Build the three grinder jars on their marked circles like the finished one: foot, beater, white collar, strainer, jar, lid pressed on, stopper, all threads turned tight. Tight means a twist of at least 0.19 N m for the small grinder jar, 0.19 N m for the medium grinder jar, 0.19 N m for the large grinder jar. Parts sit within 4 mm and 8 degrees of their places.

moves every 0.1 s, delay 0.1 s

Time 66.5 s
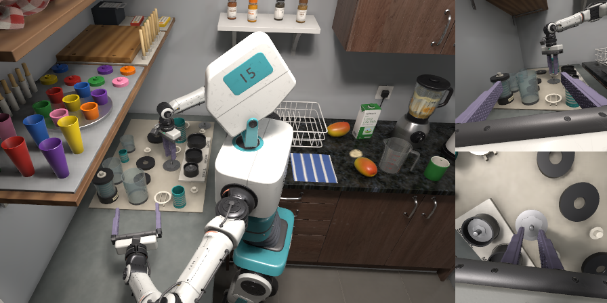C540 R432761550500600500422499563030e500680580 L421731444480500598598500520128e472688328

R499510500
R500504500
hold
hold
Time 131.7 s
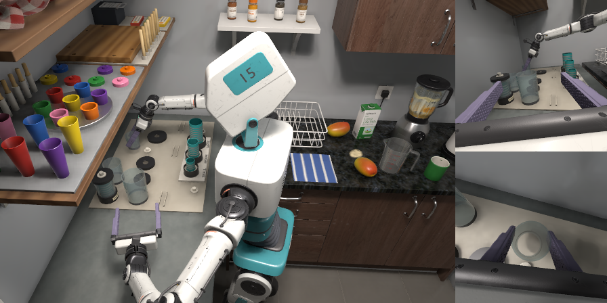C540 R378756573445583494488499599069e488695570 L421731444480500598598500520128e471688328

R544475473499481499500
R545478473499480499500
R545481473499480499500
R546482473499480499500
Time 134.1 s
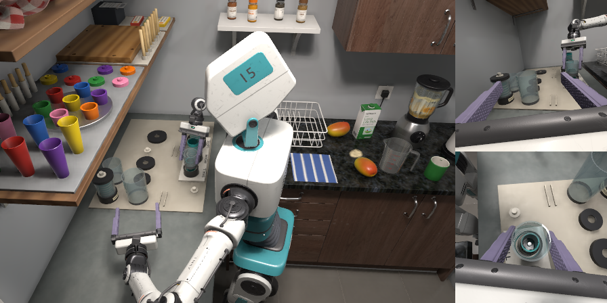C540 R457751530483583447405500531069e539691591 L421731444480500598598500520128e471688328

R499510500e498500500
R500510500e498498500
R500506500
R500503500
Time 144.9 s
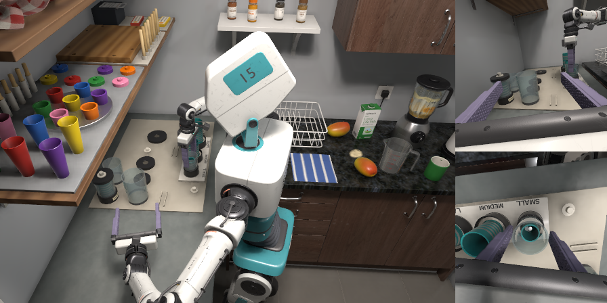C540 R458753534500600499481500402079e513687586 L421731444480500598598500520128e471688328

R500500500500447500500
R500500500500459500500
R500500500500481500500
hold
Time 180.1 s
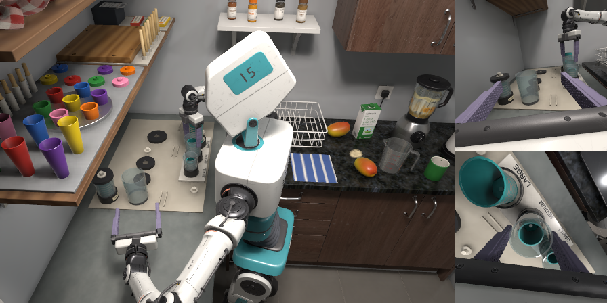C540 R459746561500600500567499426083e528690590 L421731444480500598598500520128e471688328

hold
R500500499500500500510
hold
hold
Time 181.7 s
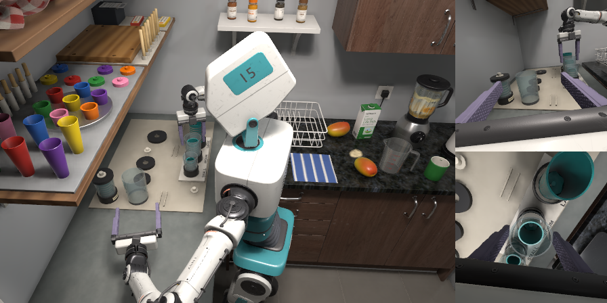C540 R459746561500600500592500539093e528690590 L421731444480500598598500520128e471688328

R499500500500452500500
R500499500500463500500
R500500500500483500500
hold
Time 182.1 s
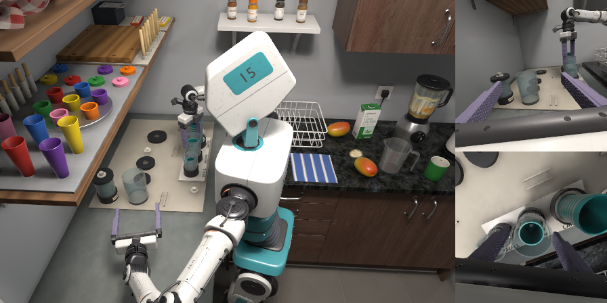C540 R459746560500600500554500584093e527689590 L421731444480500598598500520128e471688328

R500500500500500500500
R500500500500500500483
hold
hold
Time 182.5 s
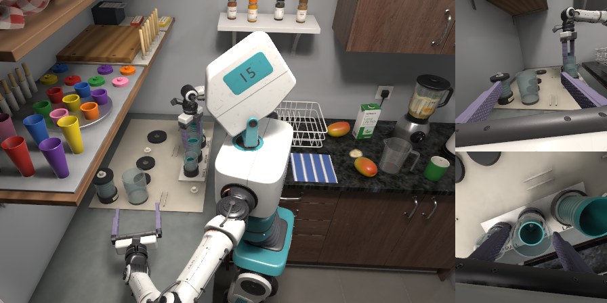C540 R459746561500600500552500585093e527689590 L421731444480500598598500520128e471688328

hold
hold
hold
R500500499500511500500
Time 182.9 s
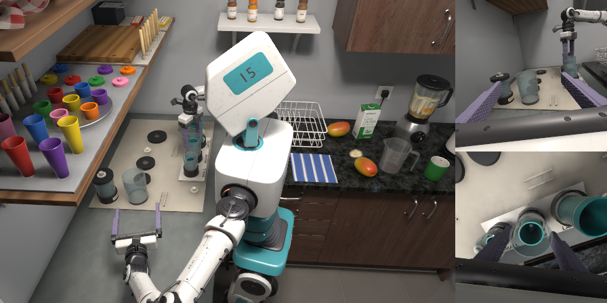C540 R459746561500600500553500585082e527689590 L421731444480500598598500520128e471688328

R500500499500531500500
R500500499500544500500
R500500500500548500500
R500500500500549500500
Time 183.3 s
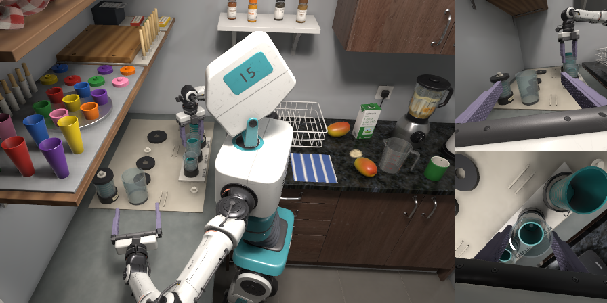C540 R459746561500600500587500550082e527690590 L421731444480500598598500520128e471688328

R500500500500549500500
R500500499500549500500e499497500
R500500499500549500500
R500500499500538500500
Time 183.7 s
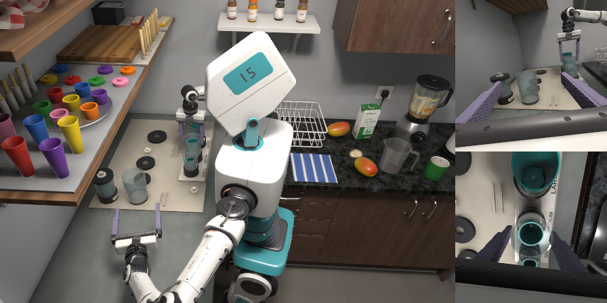C540 R459746560500600500597500478083e527690590 L421731444480500598598500520128e471688328

R500500500500520500500
hold
hold
hold
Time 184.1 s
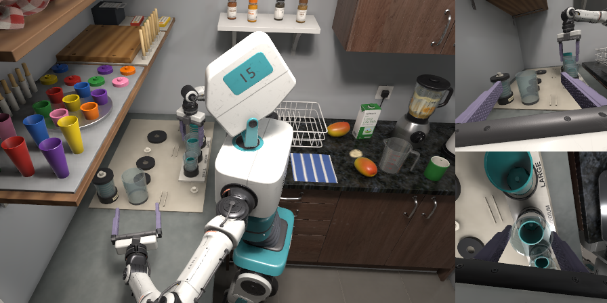C540 R459746560500600500590500456083e527689590 L421731444480500598598500520128e471688328

R501500501500503500504
R501500501500503500510
R501500501500503500509
hold
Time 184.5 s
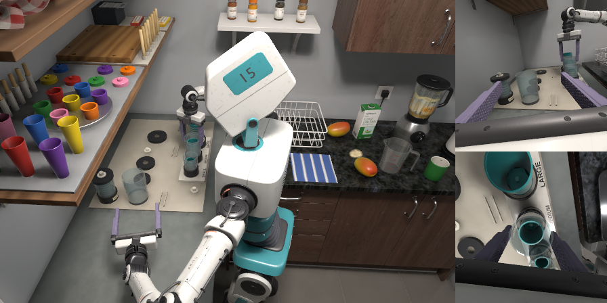C540 R459746560500600500590500455083e527689590 L421731444480500598598500520128e471688328

hold
hold
hold
hold
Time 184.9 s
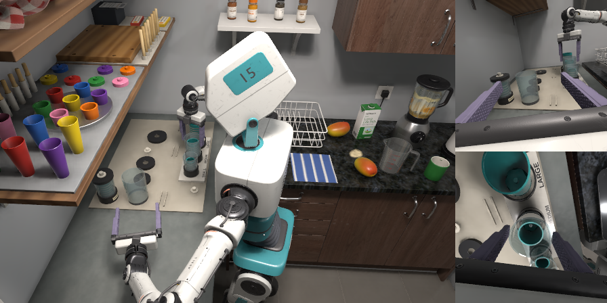C540 R459746560500600500588500453092e528689590 L421731444480500598598500520128e471688328

hold
R499485500
R498470499500499500500
R494462492500494500500
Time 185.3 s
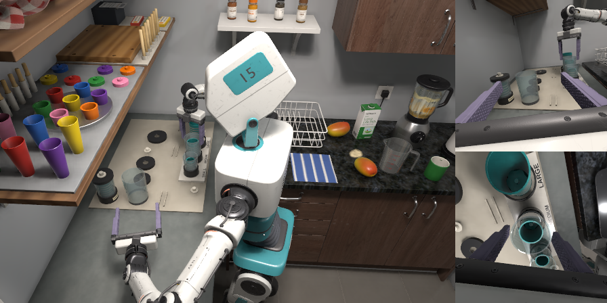C540 R459741561500600500588500453092e527689590 L421731444480500598598500520128e471688328

R487461485500488499522
R479470477500485499500e468481492 Le499500500
R474482471500483500500e467474489
R472490469500482500500e466483487
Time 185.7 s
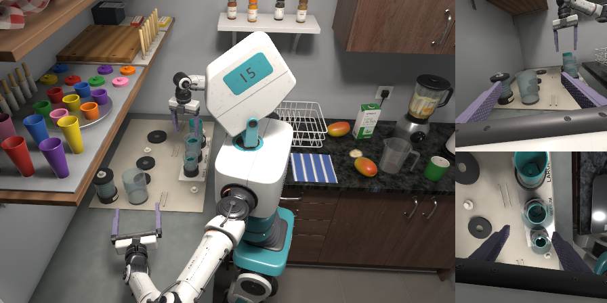C540 R452727552500600500596500471102e517683587 L421731444480500598598500520128e471688328

R472495468500481500500e465487484
R472500468500481500500e468488483
R471502468500482501500e468492481
R471504468500482501500
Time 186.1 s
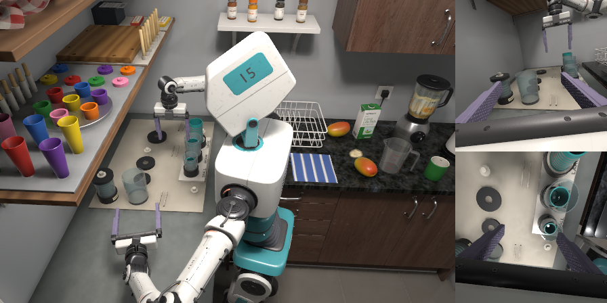C540 R440725538501600500600499499114e501676580 L421731444480500598598500520128e471688328

R471505469499482501500
R471506469499482501500
R472506468500482501500
R472507468500482501500
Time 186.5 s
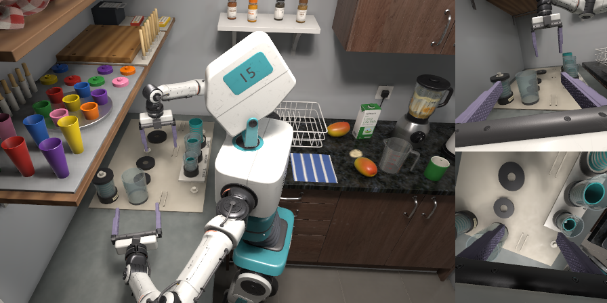C540 R427728524501600500596499528114e487675570 L421731444480500598598500520128e471687328

R471507468500482500500
R471507469500482500500
R472508469500482501500
R472509469500482501500
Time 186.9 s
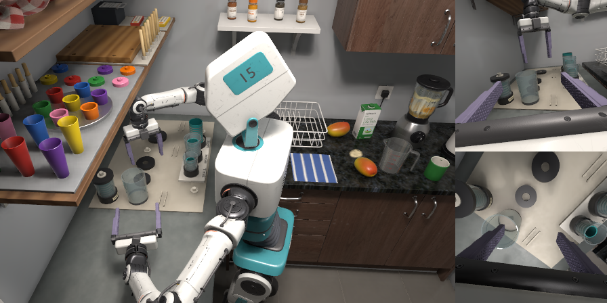C540 R415731509501600500585499553114e475676555 L421731444480500598598500520128e471687328

R473510469500483501500
R477511474500485501500
R483511482500489501500
R491507491499494501500
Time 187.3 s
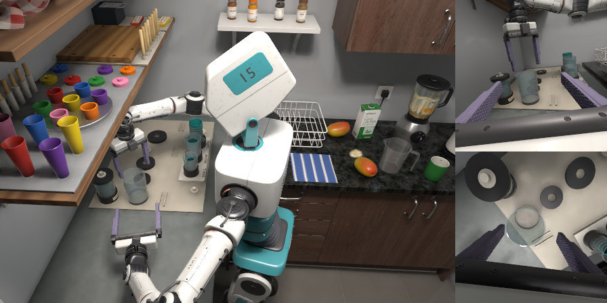C540 R404735497501600501569499573114e467677538 L421731444480500598598500520128e471687328

hold
R499499501500500501500
hold
R500501500
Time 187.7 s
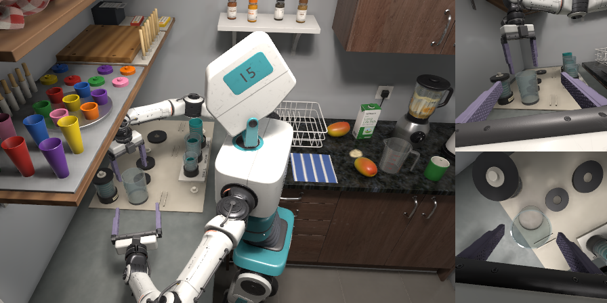C540 R402736495500600500566500575114e466678535 L421731444480500598598500520128e471687328

R500510500
R500519501500499501500
R500524501500498501500
R500527500
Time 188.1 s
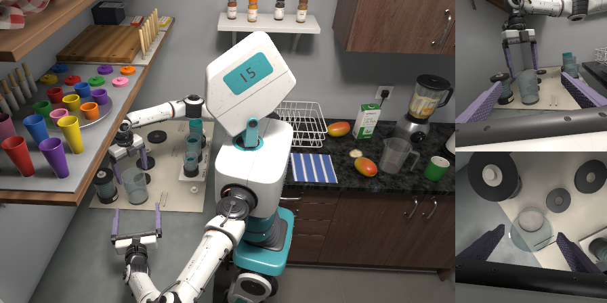C540 R402742495499600500566500575114e466680536 L421731444480500598598500520128e471687328

R500528500
R500527500
R500525500
R500521500
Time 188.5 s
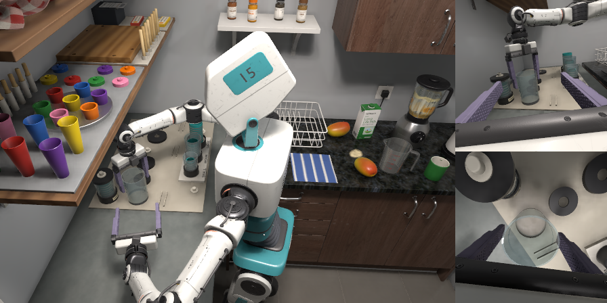C540 R402754495499600500565500576114e466686536 L421731444480500598598500520128e471687328

R500515500
R499510500500500500480
R500505500500501500500
R500501500500503500500
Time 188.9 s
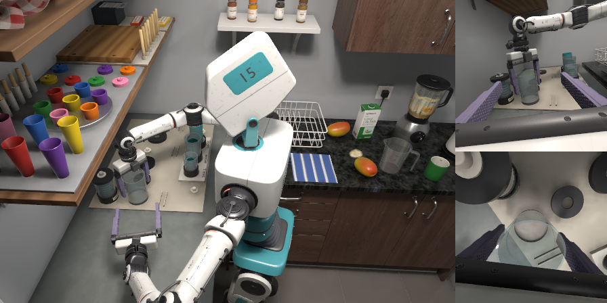C540 R402761495500600500565500576114e466690536 L421731444480500598598500520128e471687328

hold
hold
hold
hold
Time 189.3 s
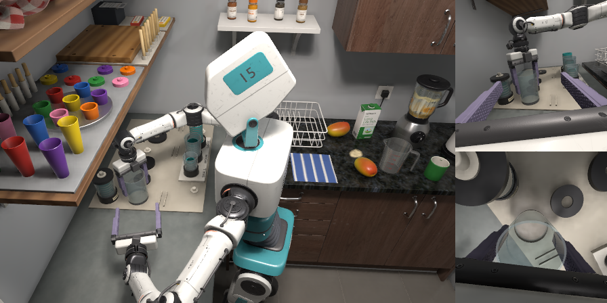C540 R402761495499600500567500574097e466690536 L421731444480500598598500520128e471687328

R500500500500500500497
hold
hold
R500486501501497501500
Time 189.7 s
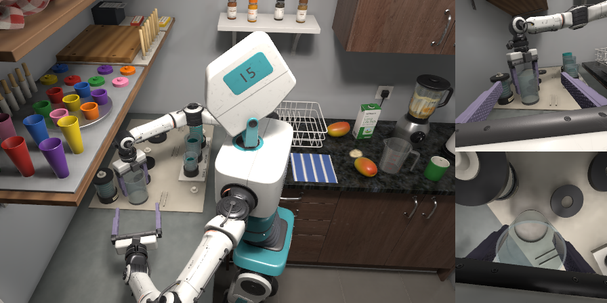C540 R402761495499600500567500574097e466690536 L421731444480500598598500520128e471687328

R501471503502493503500
R504460508503489504500
R508456515504485505500
R512458524503484505500
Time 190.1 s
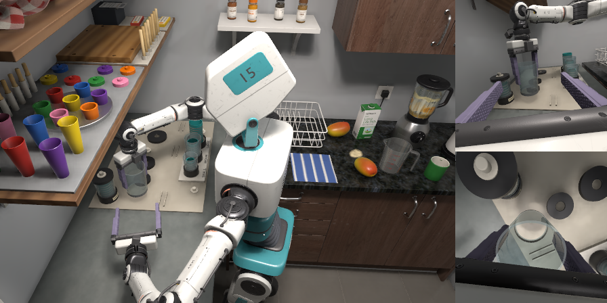C540 R403747498494600504557500582097e467684540 L421731444480500598598500520128e471687328

R516463531503484504500
R519468535502485504500
R521473537501485503500
R523478540501484502500
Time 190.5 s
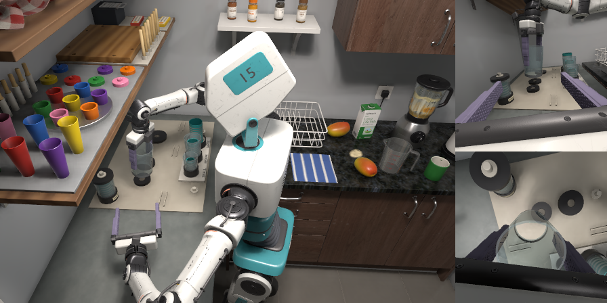C540 R411732512485599505535501594097e475676556 L421731444480500598598500520128e471687328

R524481541501484502500
R525483541501484501500
R525484541500483500500
R526486540500483499500
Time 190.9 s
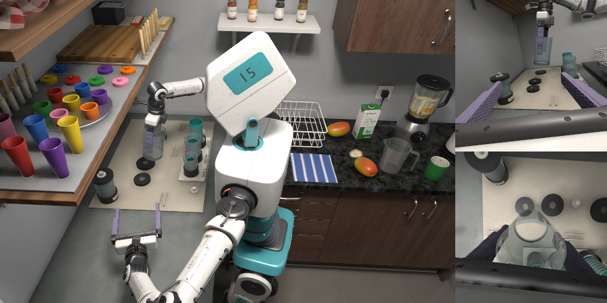C540 R421723531481598502510500600097e490674572 L421731444480500598598500520128e471687328

R528488540501483499500
R529491538501482498500
R530495537500482498500
R529497537500482497500
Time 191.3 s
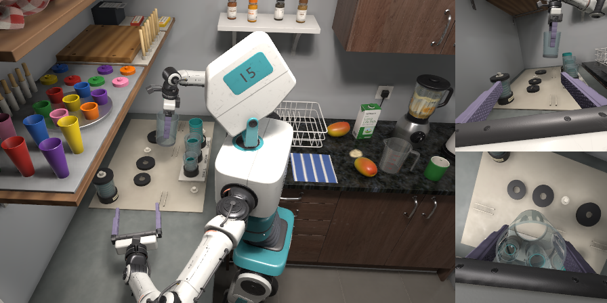C540 R434718548483598497482500598097e507675583 L421731444480500598598500520128e471687328

R528496536501482497500
R526494535502483497500
R524492535502483496500
R522491536502483496500e515496503
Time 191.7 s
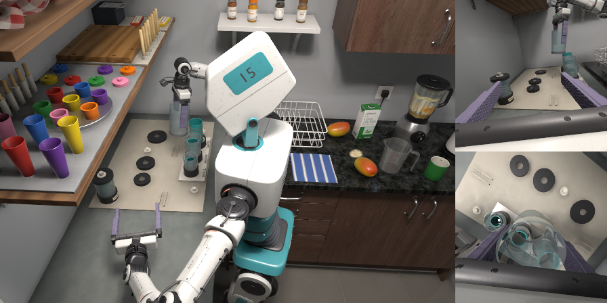C540 R446716565488599494457500590097e520677588 L421731444480500598598500520128e471687328

R521491536503483496500
R521492535503482497500
R520495535503482497500
R517504532504483496500
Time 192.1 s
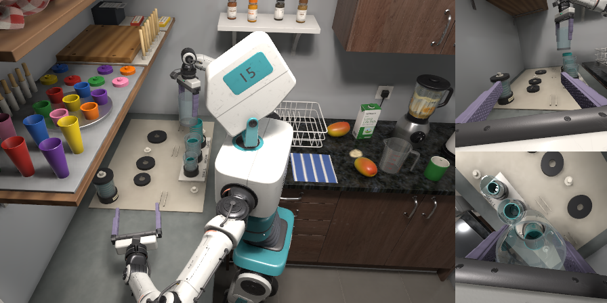C540 R455713581495600495434500575097e526676589 L421731444480500598598500520128e471687328

R514514525504484497500
R508528515503489498500
R503539505501494499500
R500545501501497499500
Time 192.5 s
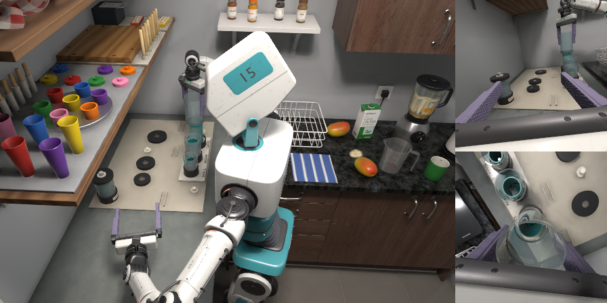C540 R460722590499600499420500560097e531679590 L421731444480500598598500520128e471687328

R500546500
R500540500
R500530499
R500518500
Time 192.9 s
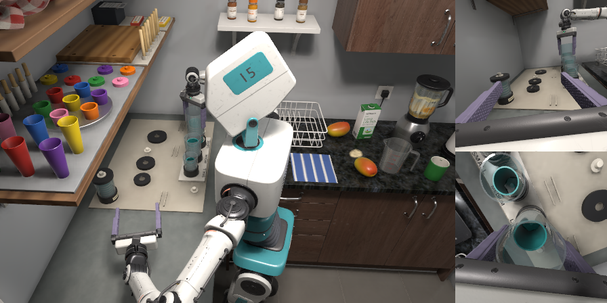C540 R460741590500600499419500559097e534684591 L421731444480500598598500520128e471687328

R500509500
R500503499
hold
R500500500
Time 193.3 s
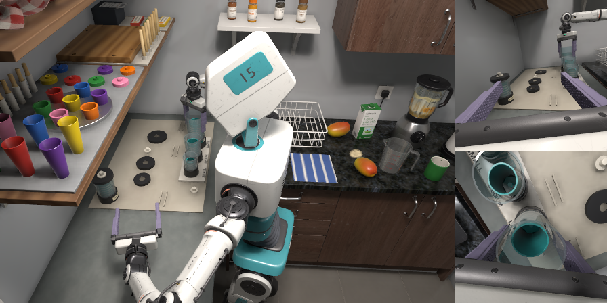C540 R460745590500600499419500559097e535685591 L421731444480500598598500520128e471687328

hold
hold
R501505501
R501510501
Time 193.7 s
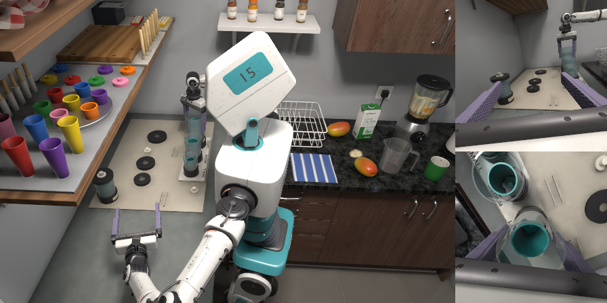C540 R460745590500600499419500559097e535685591 L421731444480500598598500520128e471687328

R501510501
R500506500
hold
R500502500
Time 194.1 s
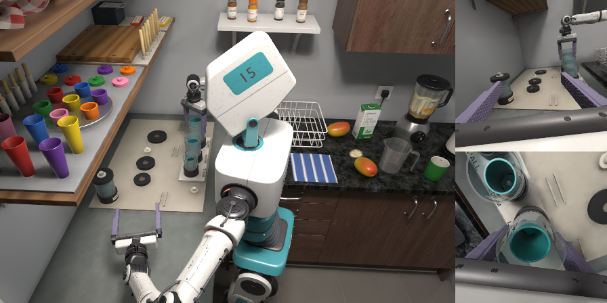C540 R460749590500600500419500559097e535686591 L421731444480500598598500520128e471687328

hold
hold
R500502501499521500500
R500502501499542501500e502497501
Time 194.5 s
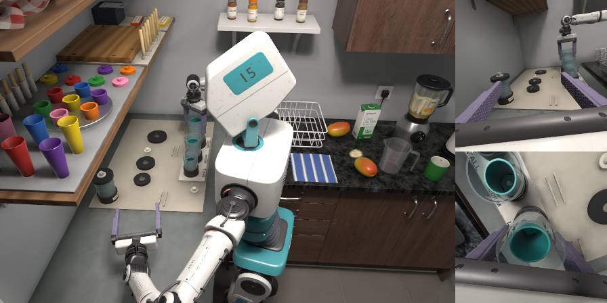C540 R460749590500600499422500562097e535686591 L421731444480500598598500520128e471687328

R501502501500549500500
R501502501500549500500
R501502501500549500500
R501502501500549500500
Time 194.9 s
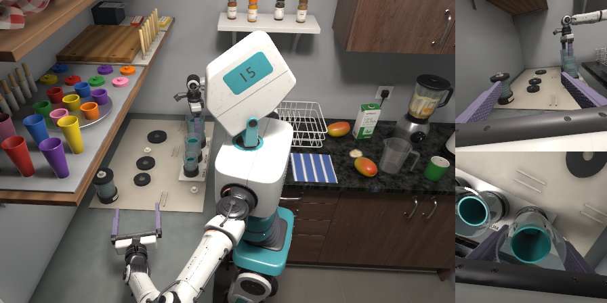C540 R460749591499600500484500599097e536685591 L421731444480500598598500520128e471687328

R501502500500549500500
R501502500500549500500
R501502500500549500500
R501502500500549500500e500498501
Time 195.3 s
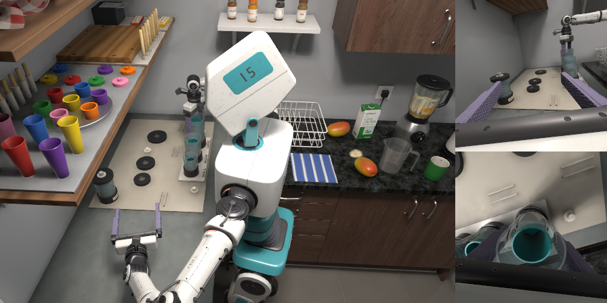C540 R460749591499600500556500583097e536686591 L421731444480500598598500520128e471687328

R501502500500549500500
R501502500500549500500
R501502500500549500500
R500502500500549500500
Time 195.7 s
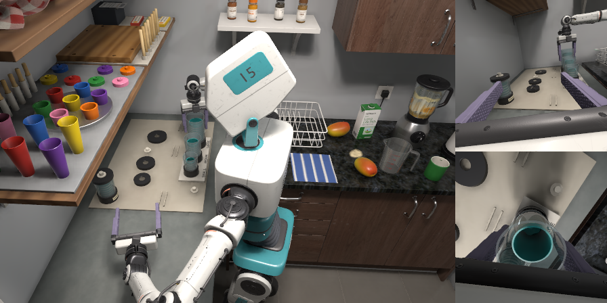C540 R460749591500600501598500522097e535686591 L421731444480500598598500520128e471687328

R500502500500549500500
R500502500501549500500
R500502500501549500500e499498501
R500502499500549500500
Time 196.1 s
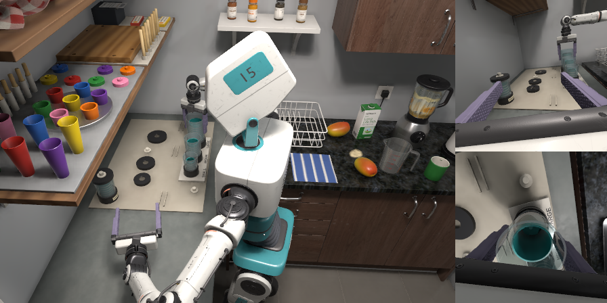C540 R460749591501600501586500449097e535686591 L421731444480500598598500520128e471687328

R500502499500549501500
R500502500500546500500
R500502500500528500500
R500502500501509500500
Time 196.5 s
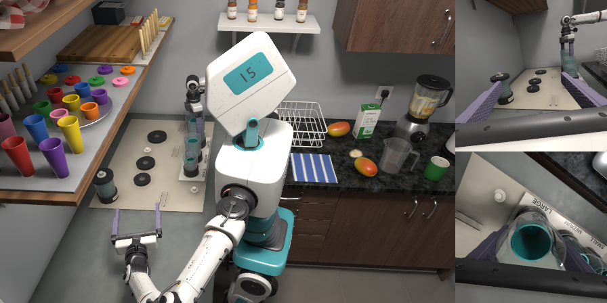C540 R460749591501600500534500406097e535686591 L421731444480500598598500520128e471687328

hold
hold
R500502500500500500510
hold
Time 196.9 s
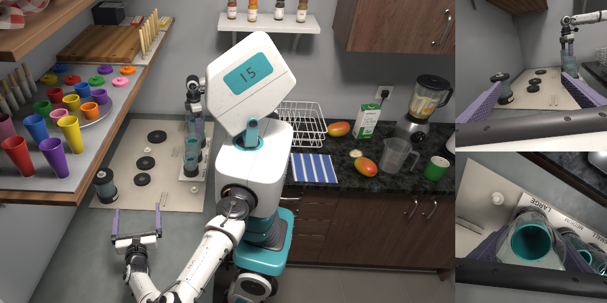C540 R460749591501600500531500405097e535686591 L421731444480500598598500520128e471687328

hold
hold
hold
hold
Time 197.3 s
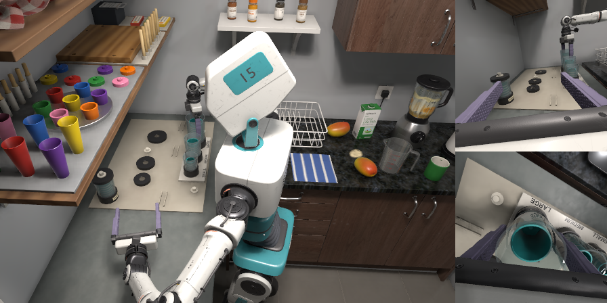C540 R460750591501600500531500405107e535686591 L421731444480500598598500520128e471687328

R500500500500496500500
R500500500500477500500
R499500500500457500500
R499500500501449500500
